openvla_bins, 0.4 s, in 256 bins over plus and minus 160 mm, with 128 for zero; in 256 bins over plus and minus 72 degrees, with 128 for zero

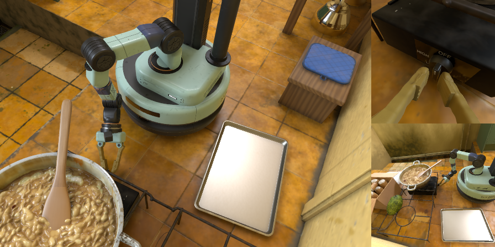R -252 148 928, -5 100 5, -99 -5 10, 16. Camera 924, 8 -56 -82

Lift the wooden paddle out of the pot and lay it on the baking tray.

129 108 127 128 128 128 40
